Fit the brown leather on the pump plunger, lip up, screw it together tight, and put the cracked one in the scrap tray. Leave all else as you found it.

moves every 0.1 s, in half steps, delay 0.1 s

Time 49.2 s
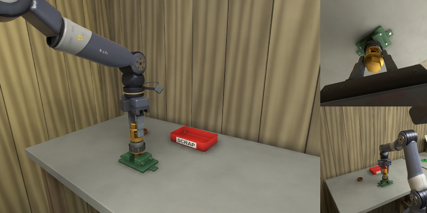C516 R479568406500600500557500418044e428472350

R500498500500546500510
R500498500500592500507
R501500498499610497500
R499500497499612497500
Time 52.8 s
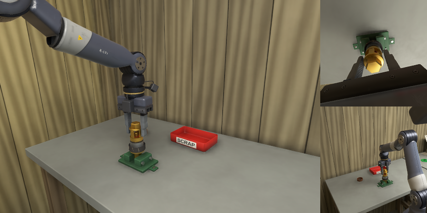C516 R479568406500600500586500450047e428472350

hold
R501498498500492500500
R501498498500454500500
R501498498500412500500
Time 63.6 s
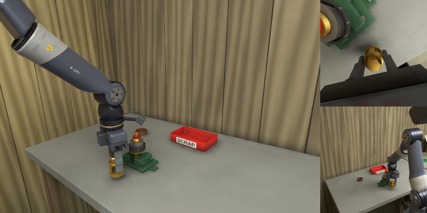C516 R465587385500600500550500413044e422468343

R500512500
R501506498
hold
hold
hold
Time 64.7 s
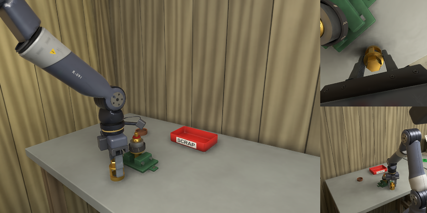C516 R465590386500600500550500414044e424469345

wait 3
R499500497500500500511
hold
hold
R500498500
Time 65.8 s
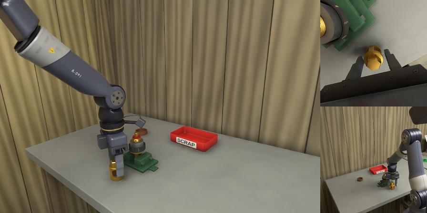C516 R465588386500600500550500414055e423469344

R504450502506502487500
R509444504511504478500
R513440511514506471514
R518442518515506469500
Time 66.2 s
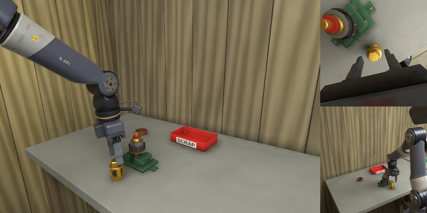C516 R466577386510599505548499413055e415466336

R523448529516504468500
R531460542516504468500
R536472549516506468500
R539486553516506468500
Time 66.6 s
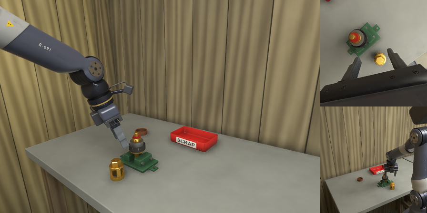C516 R470566392533593515545499411069e408464330

R539492553515504469500
R536496549513504473500
R528498538511504477500
R515504523508502484500
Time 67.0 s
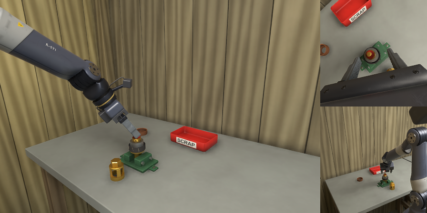C516 R478564404553582523541499409069e410465335

R506506510504502491500
hold
R501500498501500498500
hold
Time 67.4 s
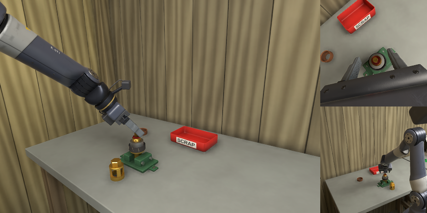C516 R480565407560576525540500408069e411465338

R501500498
hold
R500502500
R500508500
R501520498
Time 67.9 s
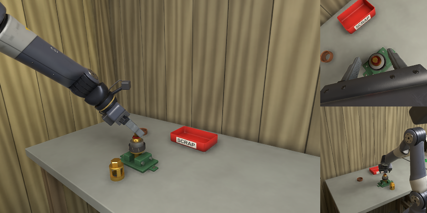C516 R480565407560576526540500408069e412465338

R499532497
R499538497
R498542499
R498538499
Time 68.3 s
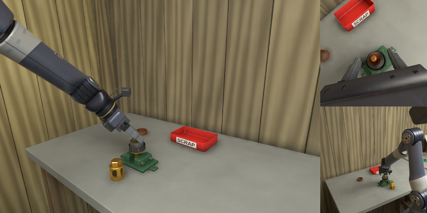C516 R480572407560576526540499408069e414467342

R499526497
R501516498
hold
hold
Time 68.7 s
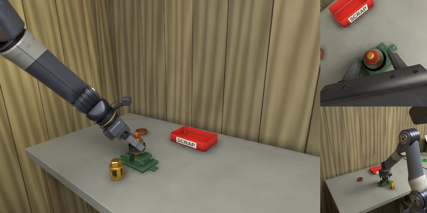C516 R480578407560576526540500408069e417468346

hold
R499498497500500500481
hold
R500500500
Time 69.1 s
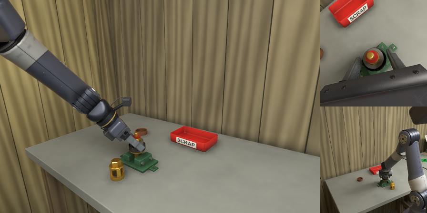C516 R480578407560576526540500408060e417468346

hold
hold
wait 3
R500496500493500496500
R500492500484502492500
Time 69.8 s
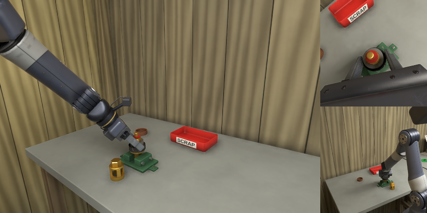C516 R480578407560576525540499408056e417468346

R501492498481512493500
R500492500485522495500
R501494498491530496500
R502494496496536498500
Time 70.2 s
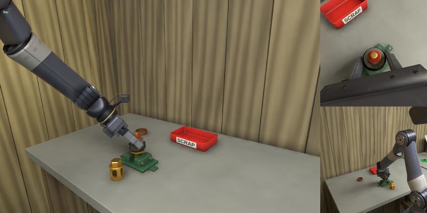C516 R480577407565575509529486405056e416470351

R502496496498538499500
R502496496499536497500
R502496496501536498500
R500496496503536499500
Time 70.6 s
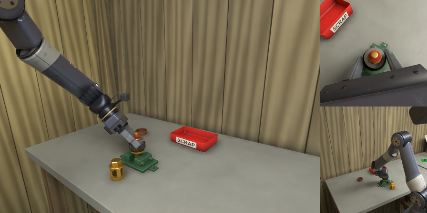C516 R480577406565575490502485401056e418472357

R500496496508534497500
R499494497513528495500
R499488497518520495500
R499482497520512496500
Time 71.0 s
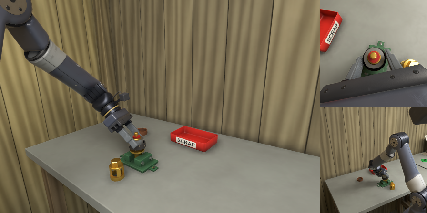C516 R480576406563575480479492403056e419474361

R501474498
R501466498
R501458498501500498500
R500450500
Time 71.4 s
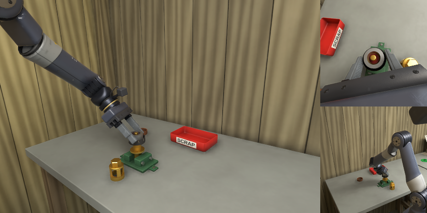C516 R480570406563576483475499403056e417472357

R502448505500496500500
R504452515500492500500
R506468532500490500500
R510486552500488500500
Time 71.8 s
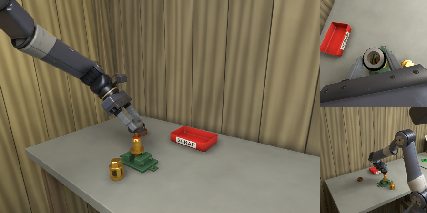C516 R481560408564576486479500402056e415470352

R517502575500484500500
R519510592500480500500
R519518601500478500500
R518524596501480498500
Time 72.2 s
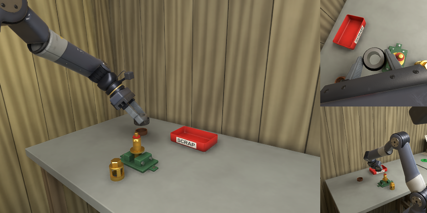C516 R484561425565576494491499400056e417473360

R514532576503482499500
R510540556502484501500
R507548535500486500500
R504552520500488500500
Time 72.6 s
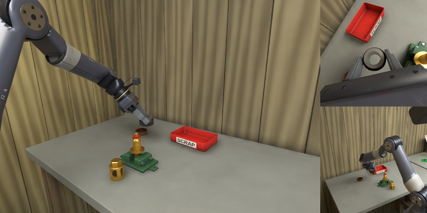C516 R487569441565576502504499400056e421481371

R502554510502488501500
R500554504502488501500
R500554500500488500500
R498552499500488500500
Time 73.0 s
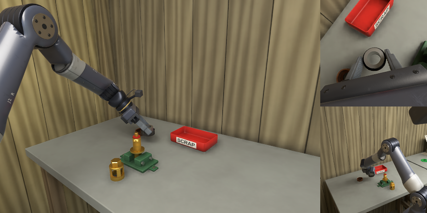C516 R487581444564576508513500401056e424485376

R498542499500492500500
R499528497501496498500
R499518497
R499512497
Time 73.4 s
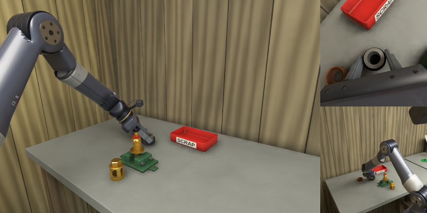C516 R487590444564576511518500402056e425488379

R501506498
hold
hold
R501498498500500500500
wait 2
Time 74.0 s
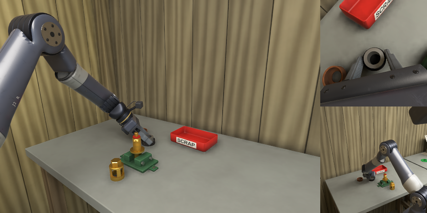C516 R487591444565575511518499402056e426489380

hold
R501498498500500500511
hold
hold
hold
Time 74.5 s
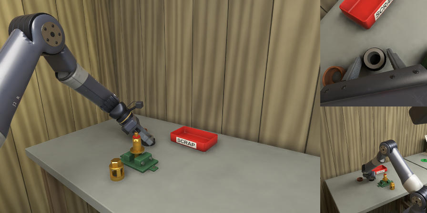C516 R487591444565575511518499402067e426489380

R499496497502500501500
R499486497
R500474500502498501500
R498462504500492500500
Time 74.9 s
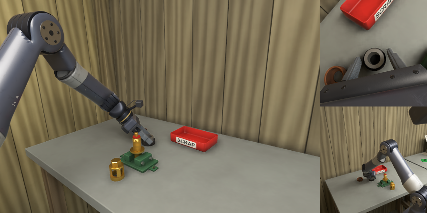C516 R487589444564576512518500402067e425488379

R496458509500488500500
R491464522500486500500
R487478540500482500500
R481490562500476500500
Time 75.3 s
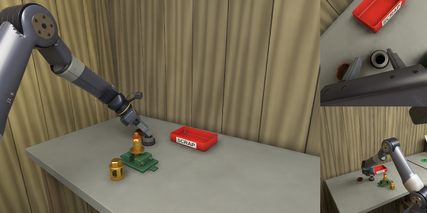C516 R486581448563576517527500404067e424485376

R476496575501472498500
R474500581501470498500
R475500574502470501500
R478504558502476501500
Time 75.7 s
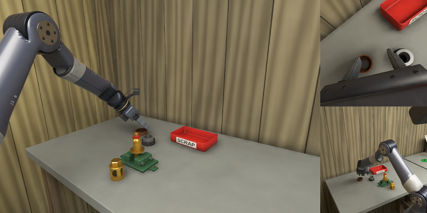C516 R480581464559575530546499411067e423488380

R486508538501482498500
R492516521501488498500
R496516507502492501500
hold
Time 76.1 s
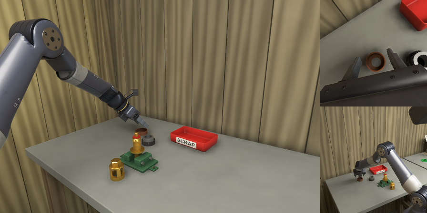C516 R477583472555575537557500418067e423492384

R502502496500498500500
R501498498
hold
R499500497
R499506497
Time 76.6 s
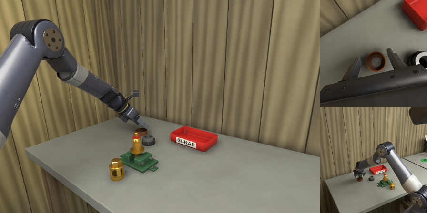C516 R478584472554575538558500419067e423492384

R499514497
R499524497
R497526496
R497520496
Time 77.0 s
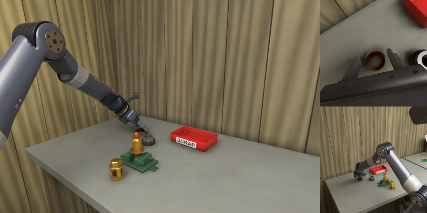C516 R477588472554575538558500418067e423493385

R498512499
hold
R501500498
R499498497500500500483
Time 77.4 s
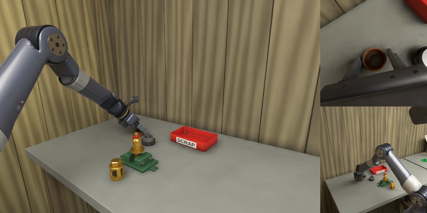C516 R477591472554575538558500418067e424495387

hold
hold
hold
hold
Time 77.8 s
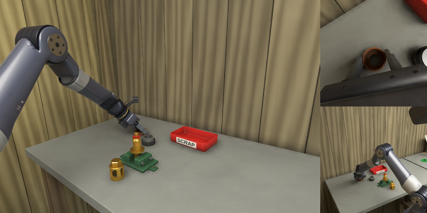C516 R477591472554575538558500418057e424495387

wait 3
R502498496
hold
R501496498
R501496498
hold
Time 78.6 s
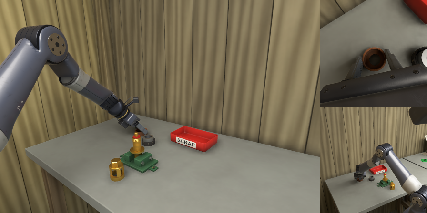C516 R477591472554575538558500418057e424495386

hold
R501486498
R501470498500502500500
R499450497500504500500
R499436497500506500500
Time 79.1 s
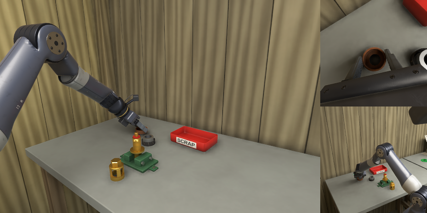C516 R477588472554575538558500418057e423493385

R501428494502506501500
R501428489500506500500
R502432479500508500500
R502436463500508500500
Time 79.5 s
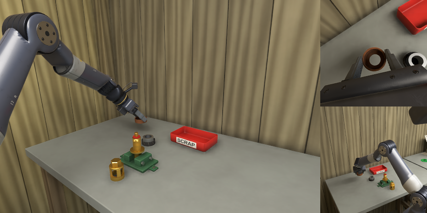C516 R477574470556575536554500416057e421488380

R502450441500508500500
R504462419500508500500
R505476404500508500500
R505484395500510500500
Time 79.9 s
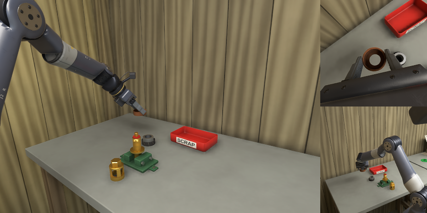C516 R478563459558575533549500413057e419479370

R503490394500510500500
R505490391500510500500
R504490393498510499500
R504492393498510499500
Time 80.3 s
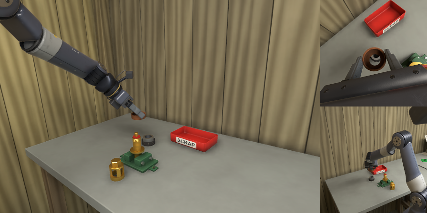C516 R479560436560575529543501410057e416471354

R504492397499510502500
R505492404499508502500
R502504423500508500500
R501516449
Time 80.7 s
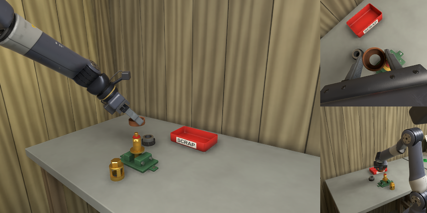C516 R480559414561575525537500407057e411466340

R501526471498504499500
R503530486
R502522496500502500500
hold
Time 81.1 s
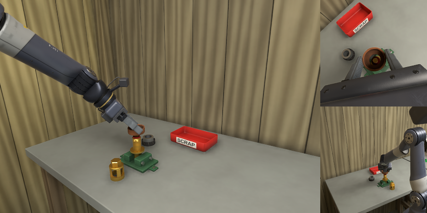C516 R481564407563575522534500406057e411465338

hold
hold
hold
hold
R500500500
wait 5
R500502500
R500508500
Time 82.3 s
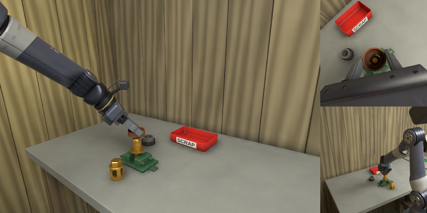C516 R481565407563575522533500406057e411466339

R498510499
R499510497
R501510498
R502510501
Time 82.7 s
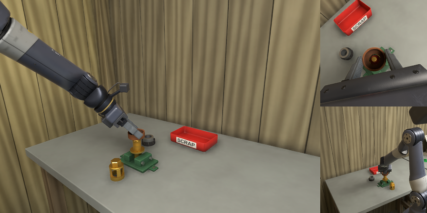C516 R480567407563575522533500406057e412466340

R500510500
R501496498
R501490498
hold
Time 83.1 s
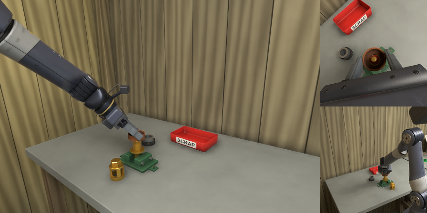C516 R480567407563575522533500406057e413466341

hold
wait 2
R500502500
R500506500
R500510500
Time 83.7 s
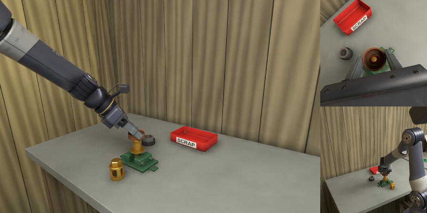C516 R480568407563575522533500406057e412466341

R501510498
R501508498
R500508500
R500510500
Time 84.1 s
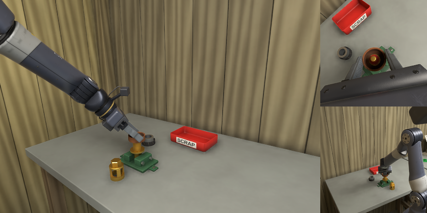C516 R480570407563575522533500406057e413467342

R501510498
R501510498
R500510500
R500510500
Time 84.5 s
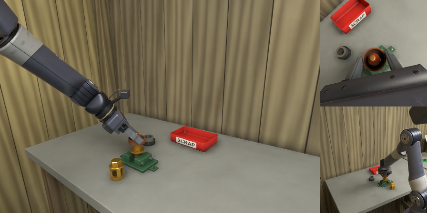C516 R481572407563575522533500406057e414467344

R501508498
R501508498
R498510499
R500510500
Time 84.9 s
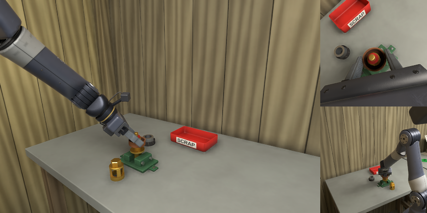C516 R481574407563575522533500406057e415468345

R501510498
R501508498
R500508500
R500510500
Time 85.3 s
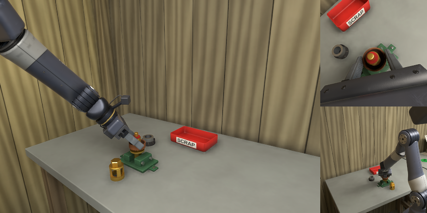C516 R481577407563575522533500406057e416468347

R500510500
R501508498
hold
hold
